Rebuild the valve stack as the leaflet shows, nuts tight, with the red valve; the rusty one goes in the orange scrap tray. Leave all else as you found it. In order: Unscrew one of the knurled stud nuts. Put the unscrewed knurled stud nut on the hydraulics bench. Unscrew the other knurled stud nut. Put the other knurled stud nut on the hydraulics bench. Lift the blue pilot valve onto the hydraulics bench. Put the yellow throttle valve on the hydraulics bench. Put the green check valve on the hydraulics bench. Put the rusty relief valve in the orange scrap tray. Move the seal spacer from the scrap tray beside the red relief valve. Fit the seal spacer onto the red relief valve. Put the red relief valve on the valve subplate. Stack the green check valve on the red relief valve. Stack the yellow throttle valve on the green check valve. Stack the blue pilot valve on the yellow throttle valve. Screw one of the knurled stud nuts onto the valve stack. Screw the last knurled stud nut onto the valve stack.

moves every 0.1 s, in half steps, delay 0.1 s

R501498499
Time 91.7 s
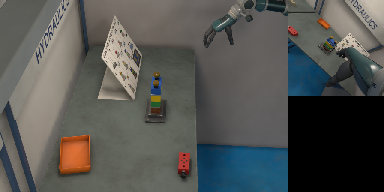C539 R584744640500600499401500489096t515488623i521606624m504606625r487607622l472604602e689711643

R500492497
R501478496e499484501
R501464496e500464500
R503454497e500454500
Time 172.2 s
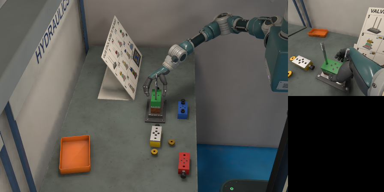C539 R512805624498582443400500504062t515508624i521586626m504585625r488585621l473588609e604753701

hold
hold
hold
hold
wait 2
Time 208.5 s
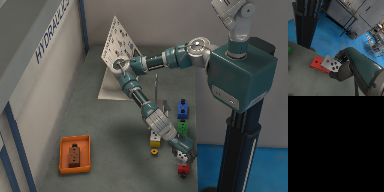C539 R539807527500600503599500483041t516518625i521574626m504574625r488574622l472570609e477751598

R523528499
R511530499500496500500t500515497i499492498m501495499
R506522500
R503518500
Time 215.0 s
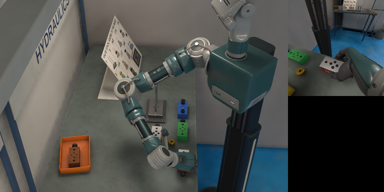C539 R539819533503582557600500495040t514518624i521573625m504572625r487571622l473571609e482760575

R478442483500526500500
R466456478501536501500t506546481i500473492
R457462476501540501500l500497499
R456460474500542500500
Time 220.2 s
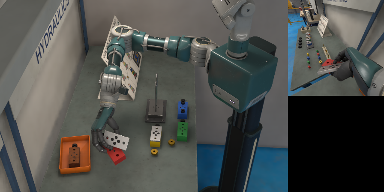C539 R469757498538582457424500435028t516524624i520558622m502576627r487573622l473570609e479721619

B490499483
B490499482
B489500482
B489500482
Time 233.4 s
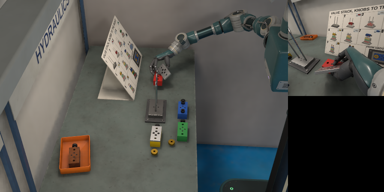C539 R519815679486571431402482502025t514524624i520551620m503577626r487574621l472571609e626754711

R501522499
R501512499e493530486
R503508497e499530486
R503508500e498524487
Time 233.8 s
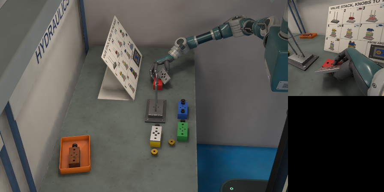C539 R519821679485571431402481502025t514524624i520551620m503577626r487574621l472571609e626760708

R503506500499500501500e495516490
R503504500e494512492
Re496506496
hold
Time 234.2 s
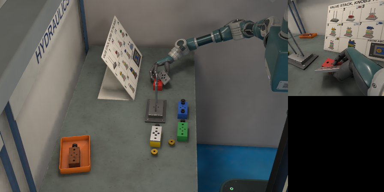C539 R519823679485570430402481502025t514524624i520551620m504577626r487574621l472571610e626764706

hold
Rt502538485l501496499
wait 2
R502504494t500521494m501487496r501496499l501499500
Rt500501500m500500501r500501500l500501500
Rt500499500i500501500m500501500
R502502494t500499500i500502501m500502500r500502500l500502500
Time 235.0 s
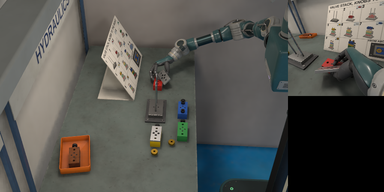C539 R519823679484570430402481502027t515522624i520550620m503577626r487574621l472571609e626764706

Rt500499500i500504501r500502500l500503500
R503498497t500499499i500505501m500502500r500503500l500503500
Rt500492499i500520504m500507499r500508500l500508500
R501496499t500486499i500532505m501512499r500513500l501511500
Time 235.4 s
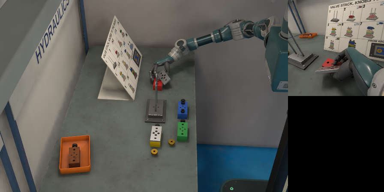C539 R519823679485570431402481502033t514520624i520555620m503580626r487578621l471575609e626764706

R503494497t501485500i501530504m501515499r500516500l501514500
Rt501484501i501523502m501516500r500515500l501513498
Rt501488500m500509500
Rt501492500m500503500r500503500l500505498
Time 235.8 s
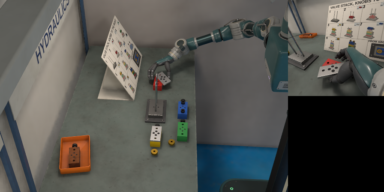C539 R519822678485571431402481502080t515500624i521591626m504599625r487597622l472591608e626763706

Rt500498500m500498500r500499500
Rt500502501m500496500r500497500
Rt500504501m500495500
Rt500503500m500496500r500498500
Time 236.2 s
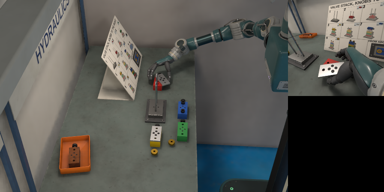C539 R519822679485571431402481502084t515497624i521593626m504597625r487596622l472596607e626763706

hold
hold
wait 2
R500498497
R497498497i500501500
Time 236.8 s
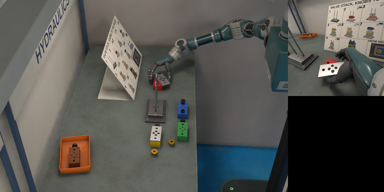C539 R519822679485571431402481502080t515499624i521593626m504594625r487595622l472596607e626763706

R494498498
R491496498
R491496498
R491496498
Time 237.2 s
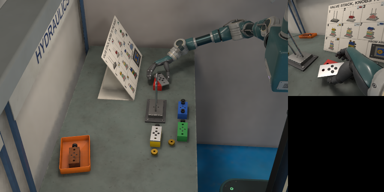C539 R517822678485571431402481502081t515499624i521594626m504594625r487595622l472596607e625764706

R491498498
R491496498
R494496498
hold
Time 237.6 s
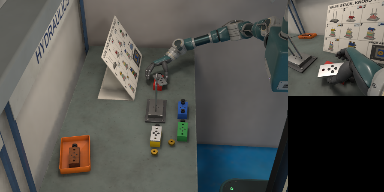C539 R515822678485571431402481502081t515499624i521594626m504594625r487595622l472596607e622764705

R501498499
R501498499
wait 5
R514492499
R523484501
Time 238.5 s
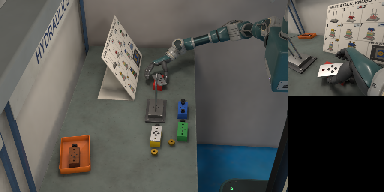C539 R515822678485571431402481502081t515499624i521594626m504594625r487595622l472596607e622764705

R521470500
R512460495503500500500
R507468493508498499500
R502482494514494499500
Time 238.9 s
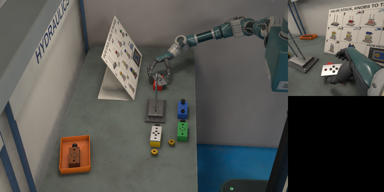C539 R518815679485572433402481501081t515499624i521594626m504594625r487595622l472596607e627759709

R501494496517494499500
R500496494517494499500e489480506
R502496494517494499500
R501494496517494499500
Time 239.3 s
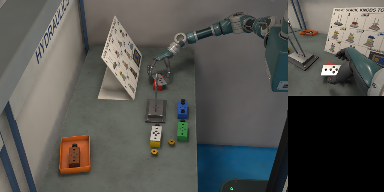C539 R518815678488579440402482496081t515499624i521594626m504594625r487595622l472596607e626756710

R502496494517494499500
R502496494518494500500
R502496494518494500500
R503496497517496499500
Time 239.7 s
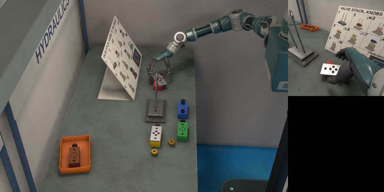C539 R518815678491586450402483489081t515499624i521594626m504594625r487595622l472596607e625752711

R502496494517494499500
R502496494517494499500
R502498491517494499500
R502496494518494500500
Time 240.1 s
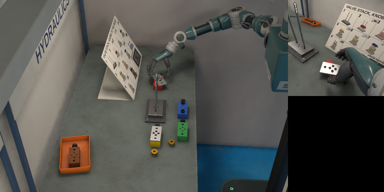C539 R518814678493591460402486484081t515499624i521594626m504594625r487595622l472596607e623749712

R502496494518494500500
R502496494517494499500
R501498493517494499500
R501498493517494499500
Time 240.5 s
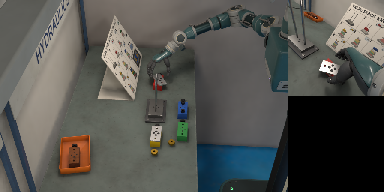C539 R518814678495596473403489477081t515499624i521594626m504594625r487595622l472596607e622747712

R502498494518494500500e492486501
R502498494518496500500
R504496493516496500500
R504498493517494499500
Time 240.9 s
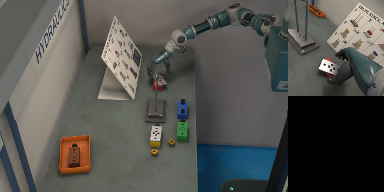C539 R518814678496599483404492473081t515499624i521594626m504594625r487595622l472596607e620745712

R502498494517494499500
R501498493518494500500
R504500493518494500500
R502498491517494499500
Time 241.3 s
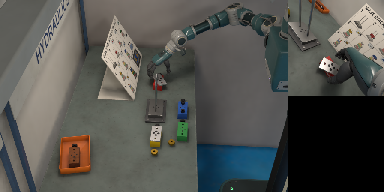C539 R519814677497600497405496468081t515499624i521594626m504594625r487595622l472596607e619744712

R504498493517494499500
R502498494514496499500
R504498496510498501500
hold
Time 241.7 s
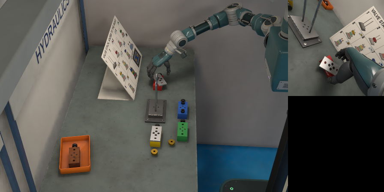C539 R519814677497600506406500465081t515499624i521594626m504594625r487595622l472596607e618744711

hold
R501500499
hold
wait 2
R501512499t500505500i500497500m500495500r500495500l500496502
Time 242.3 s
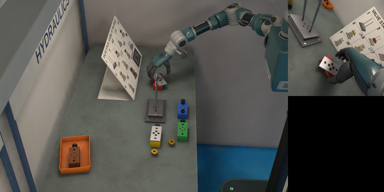C539 R519814677497600507406500465081t515499624i521594626m504594625r487595622l472596607e617744711

R500526497499498499500
R500530497i500497500
R500522497500500500500i500501500m499500500
R501512499t500507501i500499500m500498500
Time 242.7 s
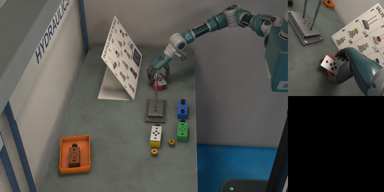C539 R518819677498600506407500464072t515504624i521591626m504590625r487590622l472592608e616746710

R503504497t500501500m500499500
Rt500503500i500500499
Rt500497500i500498500
Rt500502500i500499500m500497500r500497500l501495501
Rt500504500i500495500m500495500r500495500l501493501
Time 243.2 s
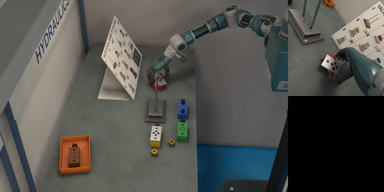C539 R518820677498600506406500465069t515506625i521590625m504589625r487590622l472591608e616747710

Rt500504500m500495500r500495500l500494500
Rt500504500i500496500m500495500r500495500l500496500
Rt500504500i500495500m500495500r500495500l500496500
Ri500495500m500495500r500495500l500495500
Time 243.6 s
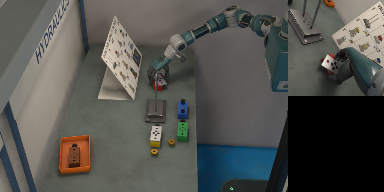C539 R518820677498600506407500465057t515511625i521585625m504581625r487583622l473583609e616747710

Rt500504500i500495500m500495500r500495500l500495500
Rt500504500i500495500m500495500r500495500l500495500
Rt500504500i500495500m500495500r500495500l500495500
Rt500504500i501500500m500495500r500495500l500495500
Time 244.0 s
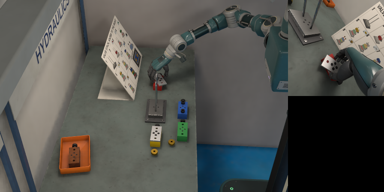C539 R518820677497600506407500465048t515515625i521581625m504576625r487577622l473577609e616747710

Rt499500500m500499500l500499500
Rt500506499i500497500m500498499
Rt500512498i499492499m500496498
Rt501517497i499489499m500494498
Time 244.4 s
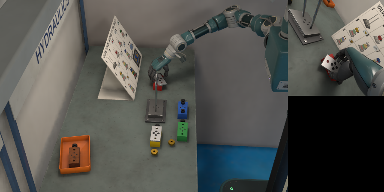C539 R518820677497600506406500465046t515517624i521582626m504575626r487573622l473574609e616747710

Rt501514498r500499500
R504500498t500514497i500489499m501489498r501496499l500498500
hold
Rt498514497i500491499
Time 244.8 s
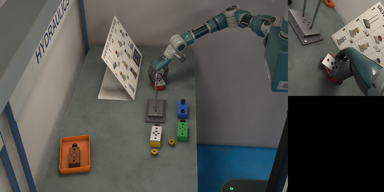C539 R518820677497600506406500465041t517520624i520577625m504576626r488572621l472573609e616747710

R504502498r500498500
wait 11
R504492498
R504480498
R503460500500504500500t497515497i501492499
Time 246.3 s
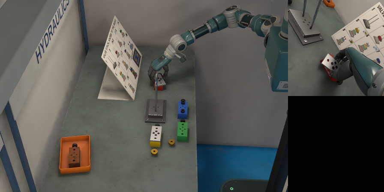C539 R518820677498600506406500465041t516520624i520577625m504575626r488571621l472573609e617746710

R500446503500510500500
R498444506500518500500
R495452509500524503500
R496468510500522503500
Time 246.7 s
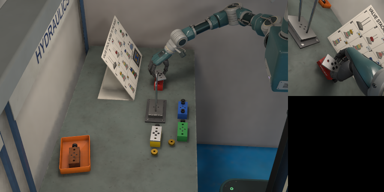C539 R518811678498600506404500471041t514520624i521576625m504575626r488571621l472573609e618744712

R496484510500518503500t500516497i500495499m500490497r500498500
R496496507500518500500
R496506507500520500500
R496516510501524501500e494504498
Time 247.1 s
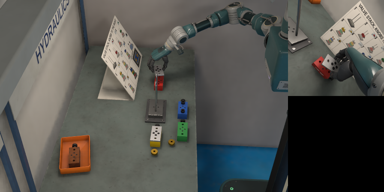C539 R517807681498600507401499485041t514520624i521576625m504575626r488571622l472573609e618743712

R497524513501528501500
R497524513501524501500
R498520509501516501500
R500514503501510501500t501516497r500497499
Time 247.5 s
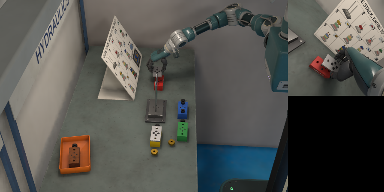C539 R516812684498600507400498504041t514519624i521576625m504575626r488571622l472573609e616745711

R503508500
hold
R501498499
hold
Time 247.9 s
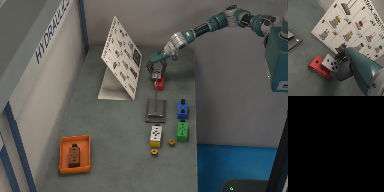C539 R515814684498600508400498507041t516519624i521576625m504575626r488570621l472573609e616746710

hold
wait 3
R510506480
R515514462504498498500
R515522459
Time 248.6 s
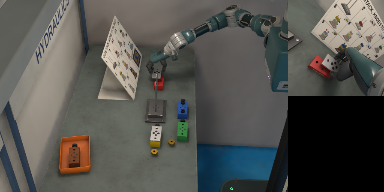C539 R516814683498600508400498507041t516519624i521576625m504575626r488570621l472573609e616746710

R511524470504498498500
R509522484
R504514493
R501506499
